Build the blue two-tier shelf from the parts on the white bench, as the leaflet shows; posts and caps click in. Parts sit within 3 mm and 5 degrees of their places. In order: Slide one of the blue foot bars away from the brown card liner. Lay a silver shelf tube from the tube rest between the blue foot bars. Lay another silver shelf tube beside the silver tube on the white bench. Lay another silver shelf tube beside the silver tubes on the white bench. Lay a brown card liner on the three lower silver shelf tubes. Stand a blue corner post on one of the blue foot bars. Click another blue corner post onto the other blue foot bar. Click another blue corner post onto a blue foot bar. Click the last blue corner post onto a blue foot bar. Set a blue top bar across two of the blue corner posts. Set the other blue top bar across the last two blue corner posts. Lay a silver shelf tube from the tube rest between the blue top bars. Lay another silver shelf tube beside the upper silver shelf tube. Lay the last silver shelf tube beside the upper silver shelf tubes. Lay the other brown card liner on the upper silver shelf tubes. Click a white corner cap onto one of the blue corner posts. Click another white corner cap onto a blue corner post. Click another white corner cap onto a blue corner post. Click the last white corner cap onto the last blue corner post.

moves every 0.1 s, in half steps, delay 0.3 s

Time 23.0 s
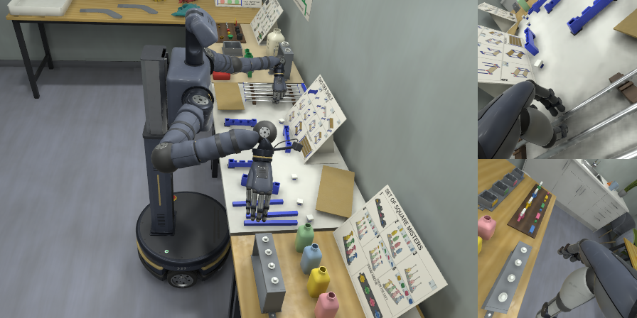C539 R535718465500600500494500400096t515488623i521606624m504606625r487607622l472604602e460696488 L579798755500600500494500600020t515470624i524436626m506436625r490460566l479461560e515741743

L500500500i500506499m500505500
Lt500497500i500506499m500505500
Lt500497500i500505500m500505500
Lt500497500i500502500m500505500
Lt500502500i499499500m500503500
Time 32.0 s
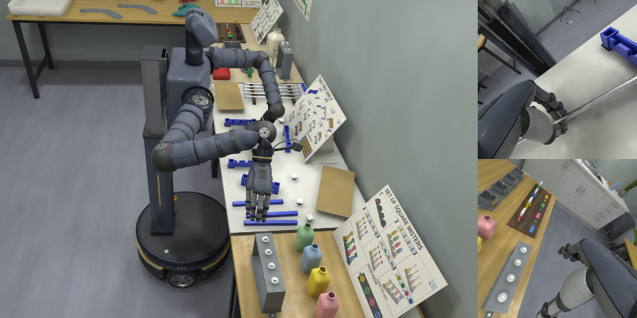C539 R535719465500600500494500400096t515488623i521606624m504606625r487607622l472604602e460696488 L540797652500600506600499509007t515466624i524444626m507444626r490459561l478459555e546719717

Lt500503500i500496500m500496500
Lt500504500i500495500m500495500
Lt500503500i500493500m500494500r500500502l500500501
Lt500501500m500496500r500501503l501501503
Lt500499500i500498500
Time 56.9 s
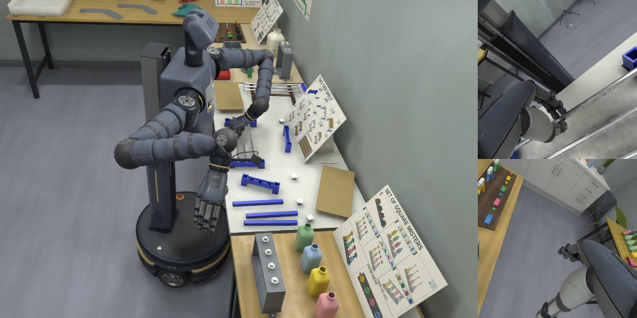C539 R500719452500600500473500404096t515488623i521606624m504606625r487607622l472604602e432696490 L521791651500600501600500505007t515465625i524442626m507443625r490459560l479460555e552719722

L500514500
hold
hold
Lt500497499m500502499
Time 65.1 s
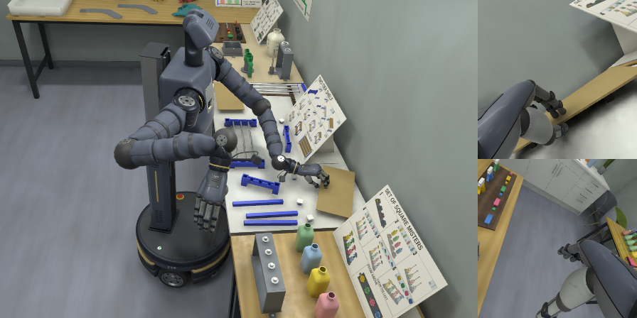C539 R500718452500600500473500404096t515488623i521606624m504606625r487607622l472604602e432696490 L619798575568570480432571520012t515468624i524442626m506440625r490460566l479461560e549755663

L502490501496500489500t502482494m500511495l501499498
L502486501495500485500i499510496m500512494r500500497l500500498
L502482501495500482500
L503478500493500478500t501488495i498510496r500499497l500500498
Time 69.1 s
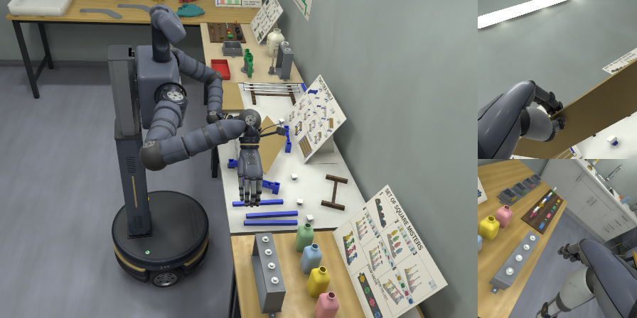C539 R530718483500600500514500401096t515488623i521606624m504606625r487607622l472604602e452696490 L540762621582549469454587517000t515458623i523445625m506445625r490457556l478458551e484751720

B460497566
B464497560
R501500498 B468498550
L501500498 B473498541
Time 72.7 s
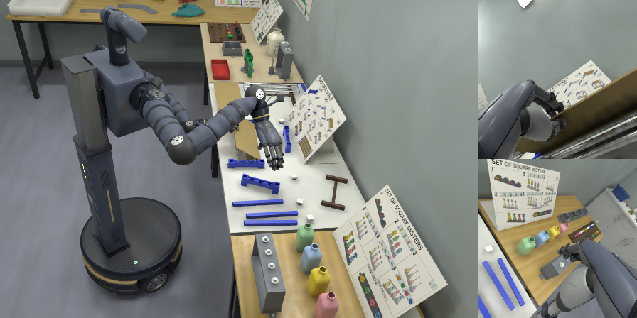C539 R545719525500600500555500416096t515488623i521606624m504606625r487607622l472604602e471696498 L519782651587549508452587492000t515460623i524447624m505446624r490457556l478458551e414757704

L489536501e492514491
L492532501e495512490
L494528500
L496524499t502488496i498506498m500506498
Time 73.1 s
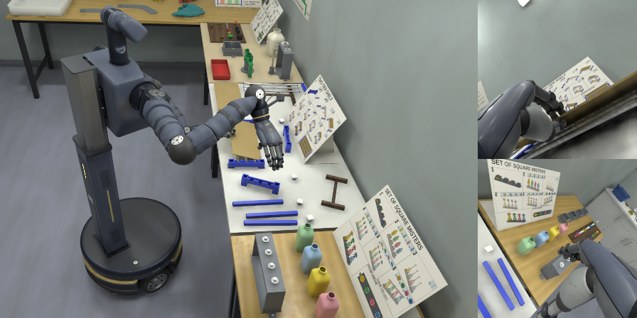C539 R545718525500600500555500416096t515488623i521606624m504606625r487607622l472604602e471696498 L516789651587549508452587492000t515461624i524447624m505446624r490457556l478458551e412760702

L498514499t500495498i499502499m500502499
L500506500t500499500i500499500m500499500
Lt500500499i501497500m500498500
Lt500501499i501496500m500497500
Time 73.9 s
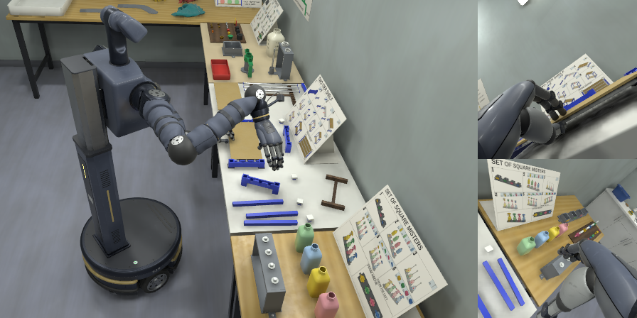C539 R545719525500600500555500416096t515488623i521606624m504606625r487607622l472604602e471696498 L515796651587548508452587492006t515465624i524444624m505443624r490457556l478458551e411762700

Lt500501501m501498501r500501504l500501504
Li500497501m501498501r500502507l501503506
Lr500501504l501502503
Lm500499500r500499503
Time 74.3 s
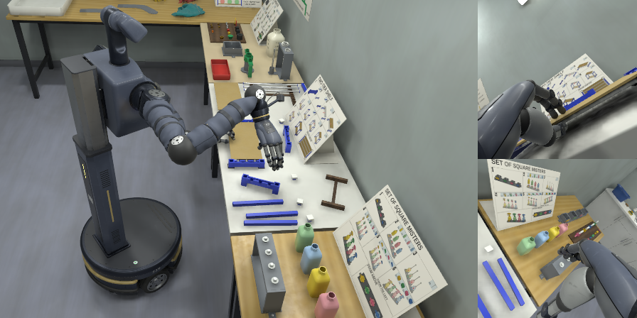C539 R545719525500600500555500416096t515488623i521606624m504606625r487607622l472604602e471696498 L515796651587549508452587492012t515467624i524441625m505440624r490457557l478458552e411762700

Lr500500502l500500502
Rr500499500
Ri501500500m501500500r500480501l501492504
Ri502500500m502500500r501448487l503463506 Lr500501501l501500501
Ri502500500r502438457l507439486
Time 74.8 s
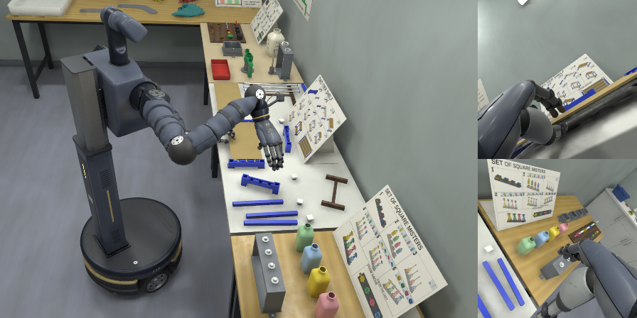C539 R545719525500600500555500416096t515488623i521606624m504606625r487607622l472604602e471696498 L515796651587549508452587492015t515468625i524438625m506438625r490458564l478460558e411762700

Rr502459447l506447460 Lr500501501
Rr502486461l505474456 Lr500500501
Rr501498488l501496474
Rr500500498l500500492
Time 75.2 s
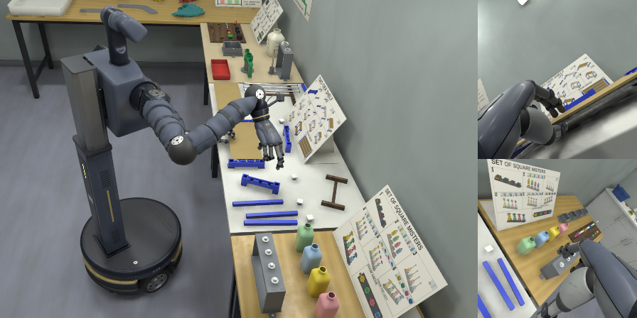C539 R545719525500600500555500416096t515488623i523605624m506606625r489545594l476551600e471696498 L515796651587549508452587492015t515468625i524438625m506438625r490460565l479460559e411762700

Rt500504501i501493501m500496500r500500497l500500495 L496500499
Rt500512501i501485501m500488500 L480500498
R499502502i500486501m500488500 L462498498
R500518506t500513500i500489500m500488500e493494496 L445482499
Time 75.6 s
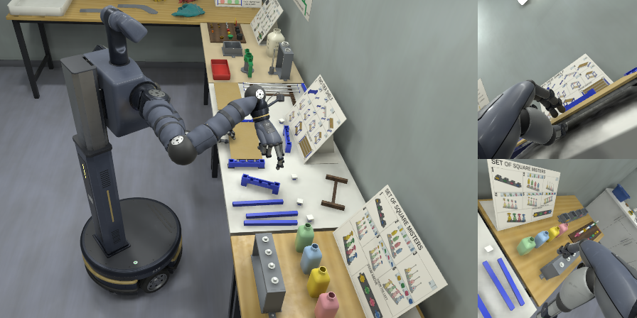C539 R545719525500600500555500416096t515488623i523606624m506606625r490539570l479539564e471696498 L515796651587549508452587492015t515468625i524438625m506438625r490460566l479460559e411762700

R502540510501500498500t500512500i500489500m500488500e487484497 L434464503502500501500
R502566515503502497500t500513500i500489500m500488500 L431448514503504503500e460480561
R503584521503504497500t500513500i500489500m500488500 L431438530503506505500e455464575
R506592527504508495500t500511500i500488500m500488500 L435438549505508507500e449448583
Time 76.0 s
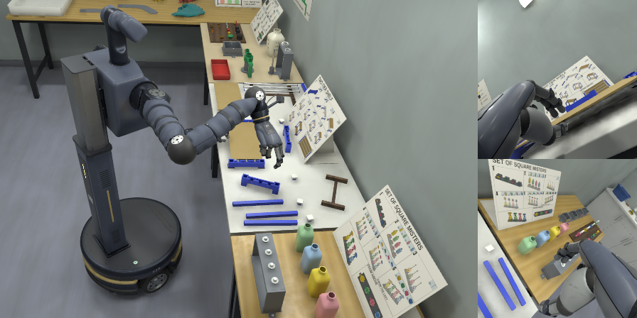C539 R546720525500600500555500416076t515501624i524589626m506593625r490540566l479539560e471696498 L507794650587549508452587492015t515468625i524438625m506438625r490460566l479460559e407763703

R506596529505510497500t500510500i500489500m501488500 L443442565505510507500e443438583
R505596534503512500500t500509500i500494500m501495500 L451444574506510508500e436430579
R505594534500516500500t500502500i500497500m500495500 L456448581506510511500e430420574
R505592537500520500500t500503500m500497500 L460450585506510511500e423414566
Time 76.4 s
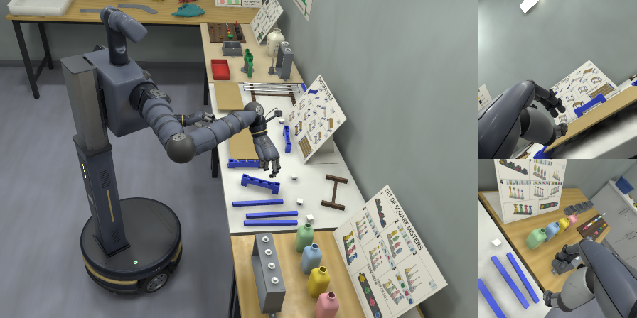C539 R547740530502600503551501414042t515518624i524573626m506576625r490540566l479539560e470694498 L490780658585552505448585497015t515468625i524438625m506438625r490460566l479460559e396756719

R507592538500524500500i500498499m500497499 L460454588506510511500e417412555
R507592541499526502500t501511497i499494498m500495498r500501498l500501498 L462456589505508512500e412414542
R506592542497528503500t500502500i500499500m500498500r500501500l500500499 L463458590505508512500e407418530
R504588538496526505500i500502501m500501501 L465458592507510514500e405422517
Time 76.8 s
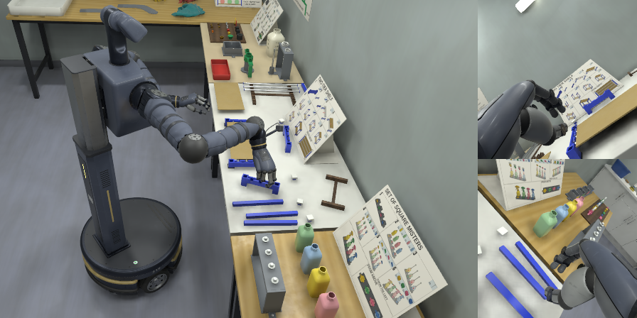C539 R548761538503600504539502408031t515523624i524568626m506569625r490540566l479539560e479697502 L480769676581559502441581506015t515468625i524438625m506438625r490460566l479460559e381739735

R503582532496522505500m500502501r500500501l500500501 L465460592507510517500e406426507
R503562521499516502500 L462458589507510517500e410436496
R501540508497512500500t500499500 L459460589507510517500
R500518503 L457460588505508518500
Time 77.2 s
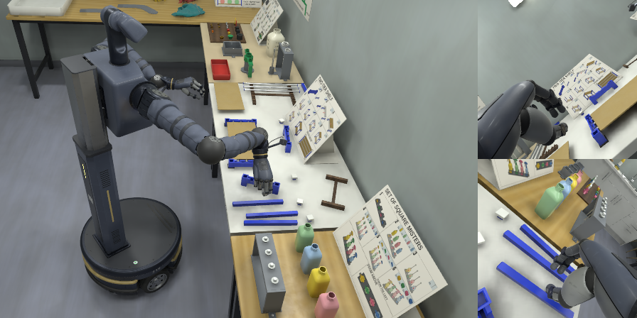C539 R549782547501600501520501402026t515527624i524567625m506568625r490541566l478539559e493706512 L472760696574567500434574514015t515468625i524438625m506438625r490460566l479460559e360720742

R499506502 L454462585507508519500
L449462583507510519500
L444462579506510521500
L440462575504508522500
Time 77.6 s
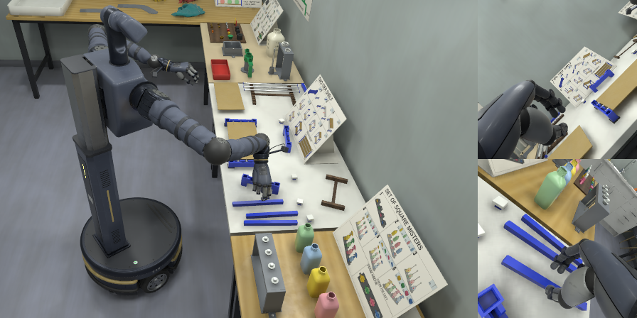C539 R549789549500600499512499401028t515526624i524568626m506568625r490540566l478539560e499711518 L462752715565576498426563522015t515468625i524438625m506438625r490460566l479460559e341709739

L435464571504506522500
L429464563504508522500
L424464556506508524500
L418464548506506524500
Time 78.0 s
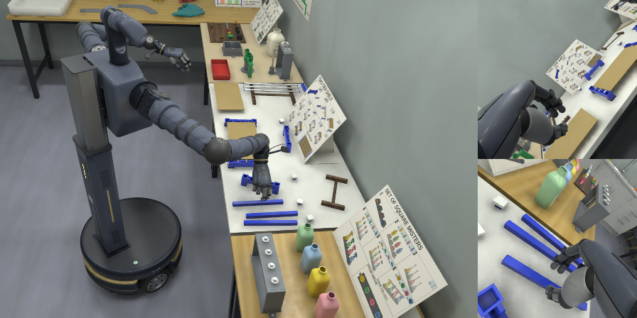C539 R549789549500600499513499401028t515525624i524568626m506568625r490540566l478539560e498711518 L451745731554584498420552529015t515468625i524438625m506438625r490460566l479460559e329703734

L413464541504506525500
L410466533503508524500
L409466524503508524500
L406468519503506524500
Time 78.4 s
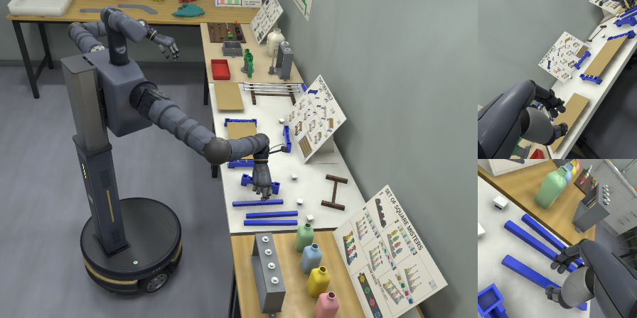C539 R549789549500600499513499401028t515525624i524568626m506568625r490540566l478539560e498711518 L431736744537593499413535535015t515468625i524438625m506438625r490460566l479460559e320704729

L406468513503506524500
L406470507501506523500
L405470505501506523500
L406472500501504520500
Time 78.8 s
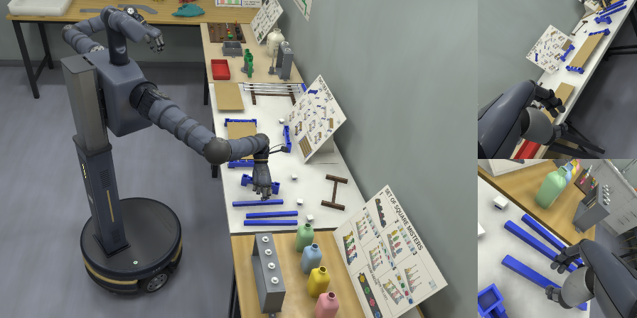C539 R549789549500600499513499401028t515525624i524568626m506568625r490540566l478539560e498711518 L409729749520598500410519540015t515468625i524438625m506438625r490460566l479460559e314705725

L413476498501504517500
L435482498501504514500
L459488498499502510500
L483494498500502506500
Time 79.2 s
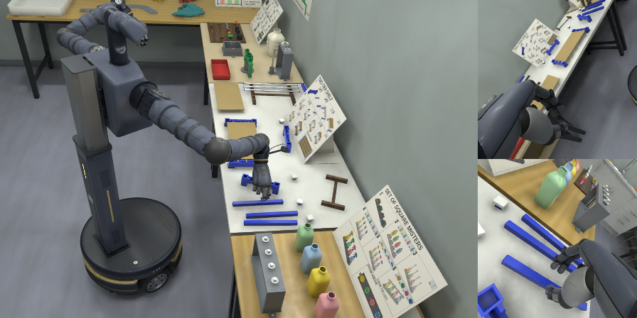C539 R549789549500600499513499401028t515525624i524568626m506568625r490540566l478539560e498711518 L388722750506600500410506543015t515468625i524438625m506438625r490460566l479460559e309707720

L496498499
hold
hold
R501514498503500500500
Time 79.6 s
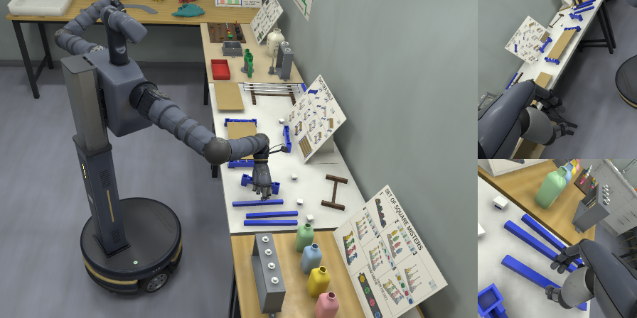C539 R549789549500600499513499401028t515525624i524568626m506568625r490540566l478539560e498711518 L380720750501600501410500544015t515468625i524438625m506438625r490460566l479460559e307708718

R503530500
R503540500
R503540500
R501534498
R500524500
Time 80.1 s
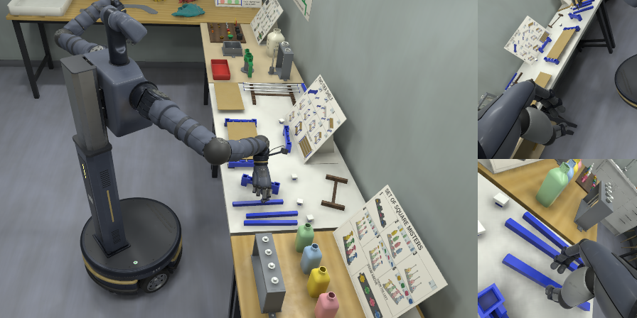C539 R549793549500600501513501401028t515525624i524568626m506568625r490540566l478539560e499712518 L379720750500600501410500544015t515468625i524438625m506438625r490460566l479460559e307708718

R499512502
hold
hold
Rt500505500i500494500m500495500
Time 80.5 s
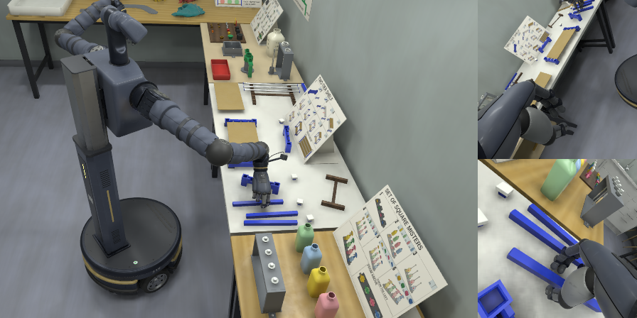C539 R550800549500600501513501401028t515525624i524568626m506568625r490540566l478539560e500714520 L380720750500600501410500544015t515468625i524438625m506438625r490460566l479460559e307708718

hold
Ri500494500m500495500
Rt500504500i500494500m500495500
Rt500504500i500494500m500495500
Rt500504500i500493499m500495500
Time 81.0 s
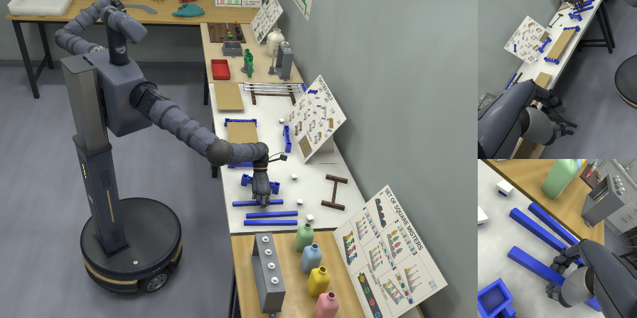C539 R550800549500600501513501401020t515529624i524564626m506565625r490540566l478539560e500714521 L380720750500600501410500544015t515468625i524438625m506438625r490460566l479460559e307708718

Rt500499500i500499499m500495500
Rt500507498i499495498m500498499
Rt502519494i498491497m499494497r500500497l501500498
Rt503528489i497487495m499490494
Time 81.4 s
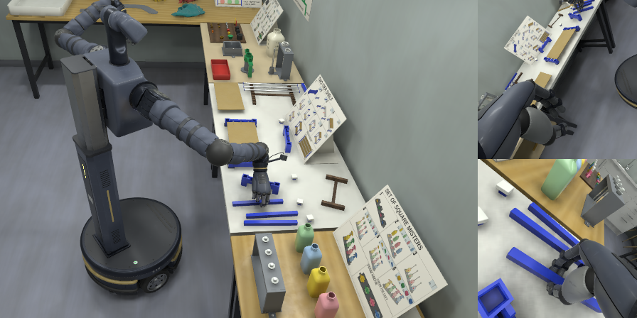C539 R550800549500600501513501401013t515531625i524559626m506559626r490540566l478539560e500714521 L380720750500600501410500544015t515468625i524438625m506438625r490460566l479460559e307708718

R500494500t503529489i497486495m499488494r500500497l501500497
R500480500i497485494m499487493r500500497l501500497
R500464500r500500497
R500452500r500500497l500500498
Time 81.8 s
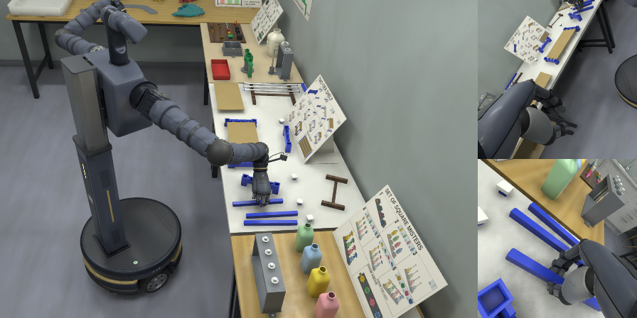C539 R550800549500600501513501401011t515532624i524558626m506559625r490540564l479539558e500714521 L380720750500600501410500544015t515468625i524438625m506438625r490460566l479460559e307708718

R500452500m500488494r500500497l500500498
R498464499
R500478500r500501497l500501498
hold
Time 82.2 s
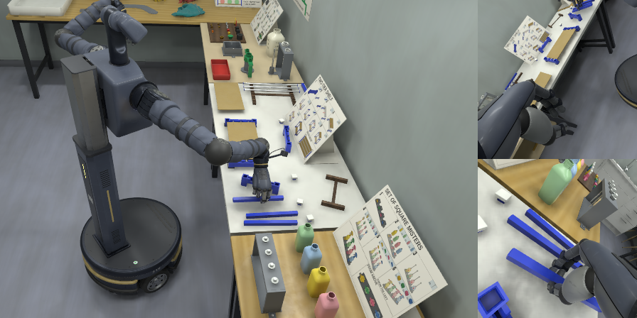C539 R550793549500600501513501401010t515533624i523558626m505558625r490540561l479539555e499712519 L380720749500600501410500544015t515468625i524438625m506438625r490460566l479460559e307708718

hold
Rr499501499l500501499
hold
R500492497503498500500
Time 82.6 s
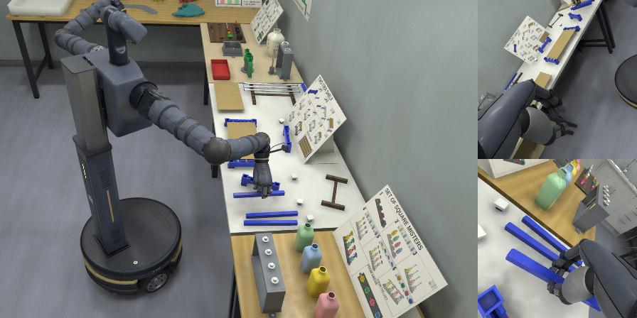C539 R550788549500600501513501401010t515533624i523558626m507558625r491541557l479540553e498710517 L380720750500600501410500544015t515468625i524438625m506438625r490460566l479460559e307708718

R500480494510496498500r500501499l500501499
R498466493520492496500
R498454490528488493500
R498448490532486488500
R498448493532486488500
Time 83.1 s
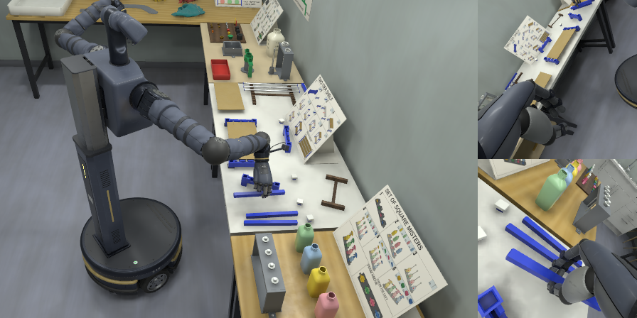C539 R550786548501600504514504401010t515533624i523558626m507558625r490542556l478541552e496709515 L380720750500600501410500544015t515468625i524438625m506438625r490460566l479460559e307708718

R500450497532486488500
R500454503533486487500
R499460507533486484500
R498462511531488482500e445484475
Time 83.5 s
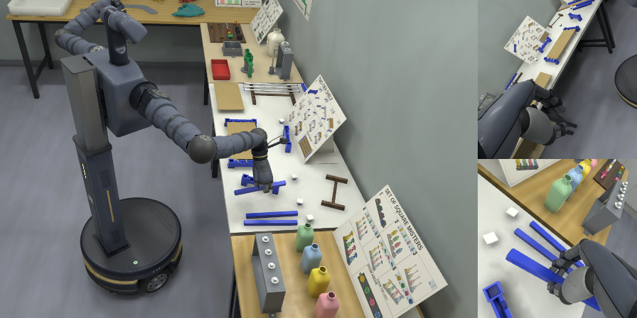C539 R550775548507596526525524406010t515533624i523558626m507558625r490542556l478542551e485700506 L380720749500600501410500544015t515468625i524438625m506438625r490460566l479460559e307708718

R500464516530488484500e452494479
R501466520531488482500
R500472524530488481500
R500476527530488481500
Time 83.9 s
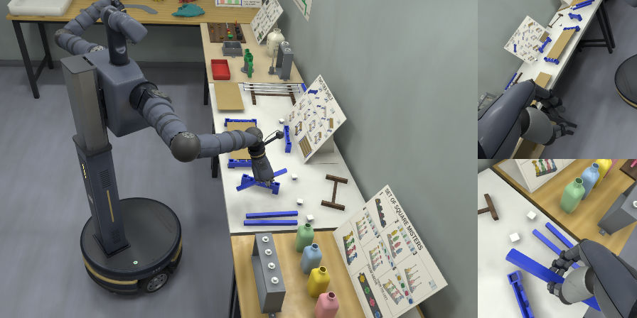C539 R550767550512587547536540416010t515533624i523558626m507558625r490542556l478542551e472694499 L380720749500600501410500544015t515468625i524438625m506438625r490460566l479460559e307708718

R500476530530488478500
R501478533528488477500
R499480534525488477500
R501482535525488477500e484516494
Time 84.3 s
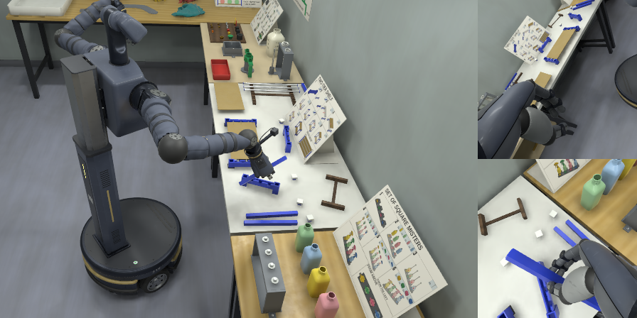C539 R550759556518570569552553433010t515533624i523558626m507558625r490542556l478542551e463693496 L380720749500600501410500544015t515468625i524438625m506438625r490460566l479460559e307708718

R502486537527486476500
R501488538525486474500t504528488r500501500
R501490538522488474500
R503490542521488473500
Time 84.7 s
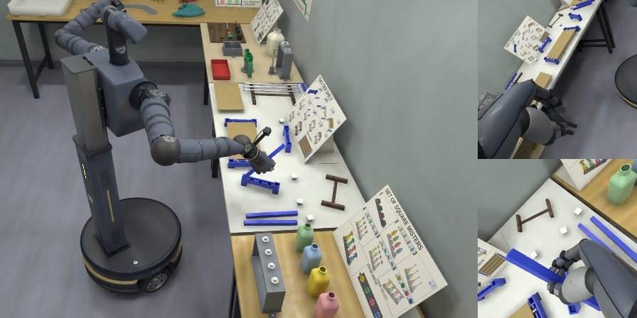C539 R550753564522550584567555450010t515533624i523558626m507558625r490542556l478542551e458695494 L380720750500600501410500544015t515468625i524438625m506438625r490460566l479460559e307708718

R503492545519486472500
R504494546519484472500e539490513
R503498548518484473500e549484517
R502500552517484472500e549506517
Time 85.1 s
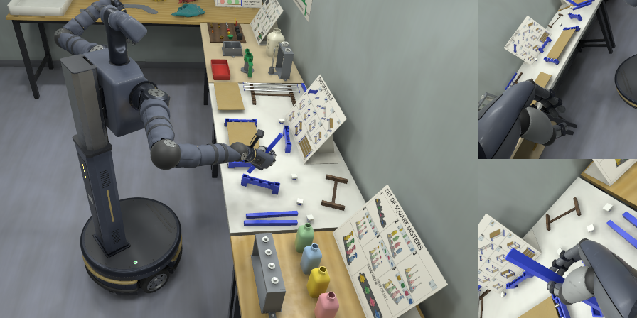C539 R551750574521530593582547467010t515533624i523558626m507559625r490543556l478542551e459698494 L380720749500600501410500544015t515468625i524438625m506438625r490460566l479460559e307708718

R503498551515484471500
R505502552515482471500
R505508555512482471500
R505514561511482472500
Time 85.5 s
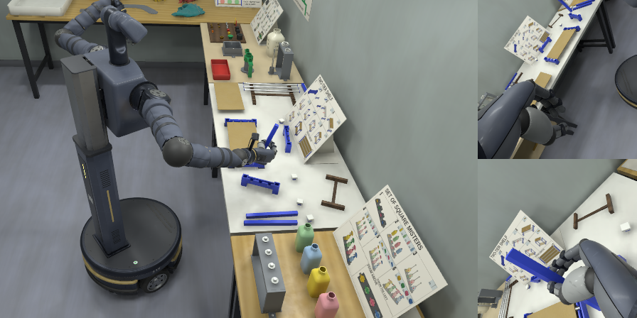C539 R551748585514513598593532483010t515533624i523558626m507559625r490543556l478542551e469698497 L380720750500600501410500544015t515468625i524438625m506438625r490460566l479460559e307708718

R505522563509484478500
R504536562506488484500
R503542548504494490500
R502542528
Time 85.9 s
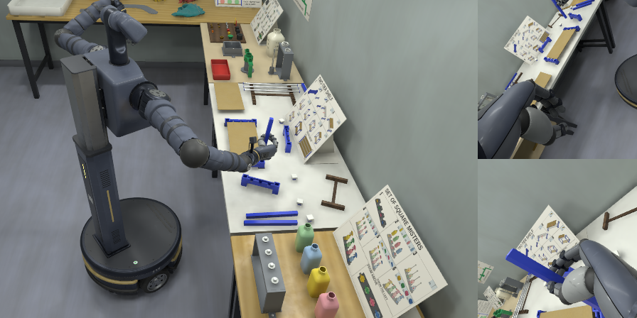C539 R552749597501501600599511499010t515533624i523558626m507559625r490543556l478542551e482703504 L380720749500600501410500544015t515468625i524438625m506438625r490460566l479460559e307708718

R499530513
R497514503
hold
R500500500
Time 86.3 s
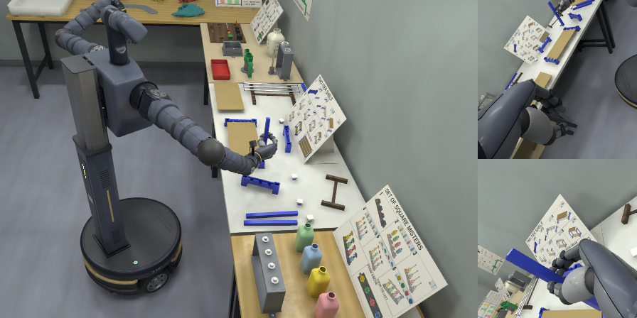C539 R552757607495499600600503505010t515533624i523558626m507559625r490543556l478542551e494708513 L380720750500600501410500544015t515468625i524438625m506438625r490460566l479460559e307708718

hold
R502502501
R502504501500502500500t505527489m499487493
R502508501
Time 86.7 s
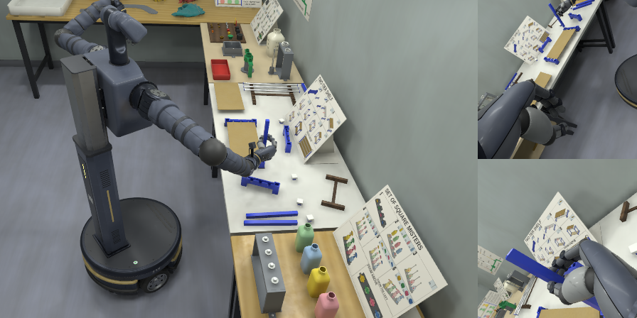C539 R552760608495499600600503505010t515533624i523558626m507559625r490543556l478542551e495709514 L380720750500600501410500544015t515468625i524438625m506438625r490460566l479460559e307708718

R500512503
R502516501503500500500
R500518500
R500520500
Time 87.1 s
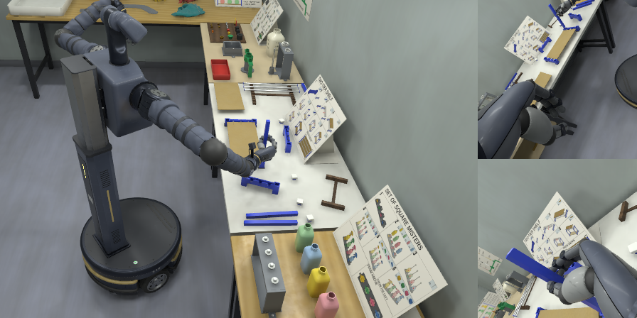C539 R552761609496499600600503504010t516533624i523558626m507558625r490543556l478542551e495709515 L380720749500600501410500544015t515468625i524438625m506438625r490460566l479460559e307708718

R500520500
R498516499
hold
R500502500
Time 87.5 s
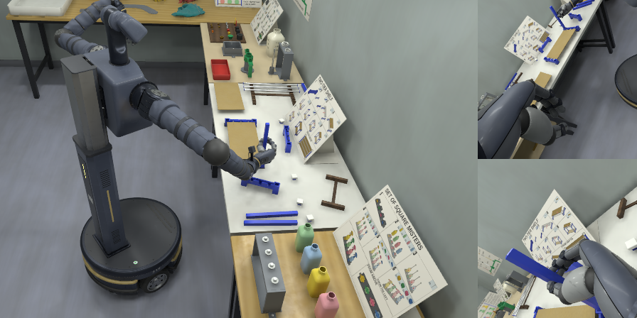C539 R552765609496497600600503504010t515533624i524558626m507558625r490543556l478542551e498711517 L380720750500600501410500544015t515468625i524438625m506438625r490460566l479460559e307708718

hold
hold
R500510500t504531486i497483493m498485492
R500520500t505533485m498484492
R500522500
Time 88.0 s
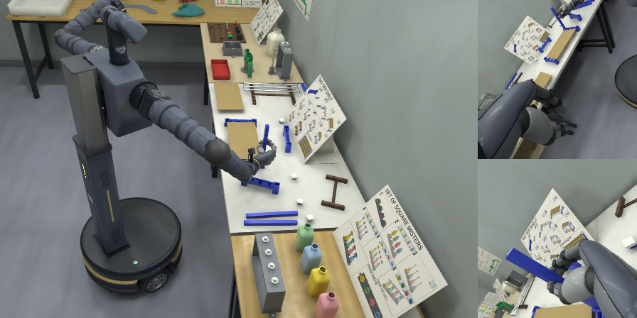C539 R552767609496497600600503504010t515533624i524558626m507558625r490543556l478542551e498712518 L380720750500600501410500544015t515468625i524438625m506438625r490460566l479460559e307708718

R500520500
R498524499t504533485m501485492
R498528499i496482493
R498528499
